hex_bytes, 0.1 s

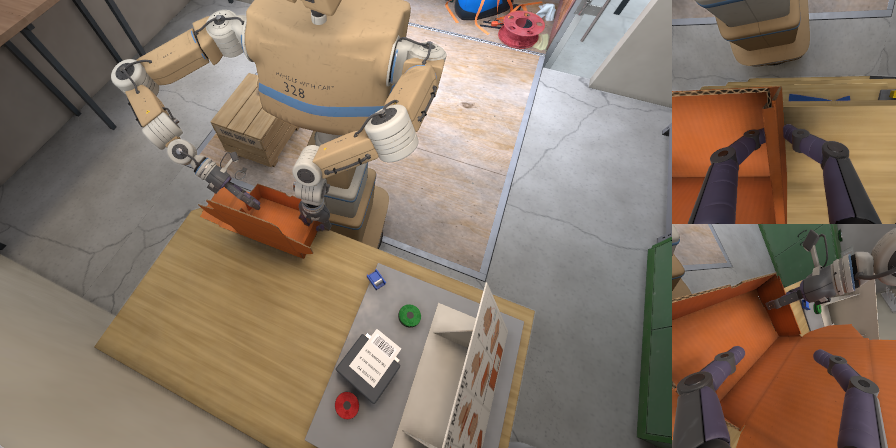R -268 831 477, 75 52 -40, 25 -79 -56, 81, tips 0 -54 147, 0 43 147. L -99 939 450, -3 100 1, 92 3 -39, 3, tips 0 5 144, 0 -15 144. Base. Camera 1833, -4 90 44, 100 4 0

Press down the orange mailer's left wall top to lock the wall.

8038728E87FF7DD6FA7FE8008258008007D6800800800800800800800FFF800800800800800800800800800
